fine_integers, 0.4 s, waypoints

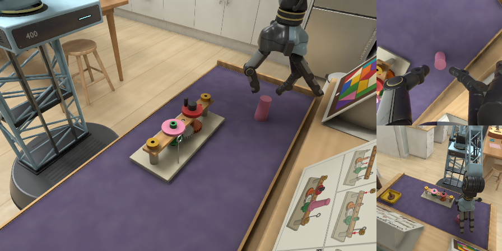R 852 164 923, 0 0 -100, 90 44 0, 44, tips 0 -35 175, 30 124 157, 0 33 178, -30 125 157. Camera 934 -464 1277, -35 67 -65, 87 49 4
85231,16362,92271,16682,26618,-51,4438,0,-3459,17548,3034,12407,15730,0,3309,17759,-3034,12474,15700

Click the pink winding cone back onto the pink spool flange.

85422,16612,92055,16678,26531,111,4425,0,-3476,17543,3034,12360,15767,0,3317,17752,-3034,12472,15717
